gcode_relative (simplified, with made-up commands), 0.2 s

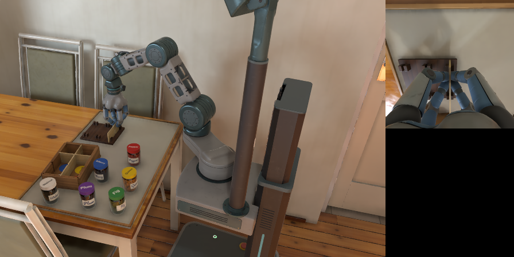R 599 -164 63, 0 0 -100, -79 61 0, 4, tips 0 -11 156, 12 0 156, 0 12 156, -11 0 157. Base. Camera -196 1016 951, 28 -79 -55, -93 -36 4

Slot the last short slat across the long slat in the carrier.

G91 G1 X0.2 Y0.4 Z14.7 A0.0 B0.0 C0.0 S0.0
M100 (index) 0.6 0.0 1.1
